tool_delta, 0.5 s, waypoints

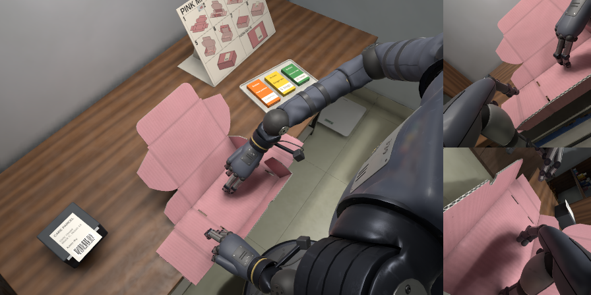R 39 852 467, -22 96 16, -62 -1 -79, 88, tips 14 -5 124, 22 97 123, 6 98 125, -10 40 66, -22 39 60. L 2 799 236, -26 94 23, 72 34 -61, 93, tips 15 9 124, 23 -98 127, 6 -102 125, -10 -41 66, -21 -39 59. Base. Camera 1648, -1 83 56, 100 2 0

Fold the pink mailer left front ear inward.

R504496514502501499501t502502501i506506501m500500500r500500500l500499500 L500496501500500500501t500500500i500496498m500500500r500500500l501500499 B500500500
